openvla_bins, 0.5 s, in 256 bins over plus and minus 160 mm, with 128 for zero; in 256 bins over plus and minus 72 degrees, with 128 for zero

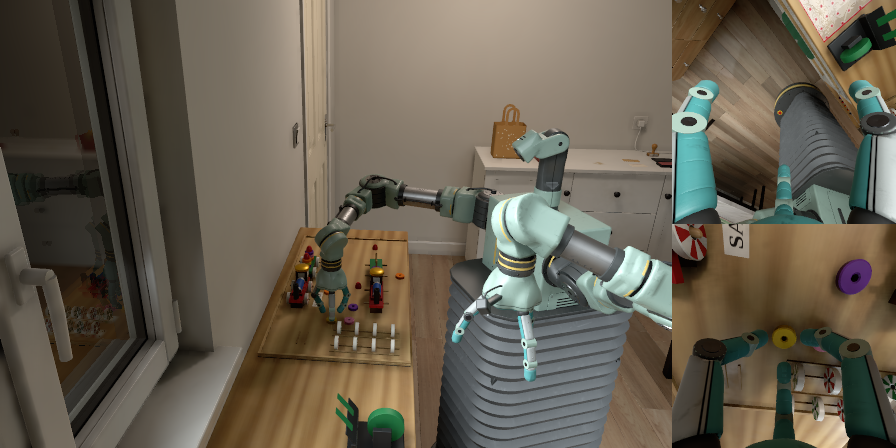R -14 264 1619, 0 92 39, 89 18 -43, 42, tips 0 -28 146, 25 14 146, -25 15 146. L 299 212 951, 0 92 39, -96 -11 27, 142, tips 0 82 147, 71 -41 147, -71 -41 147. Base. Camera 1697, 0 -92 -39

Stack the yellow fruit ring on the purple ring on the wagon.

128 138 132 128 128 128 48 128 134 128 122 125 128 133 125 128 128 128 128 128 128 128 255 128 128 128 128 128 128 128 128 128 128 128 128
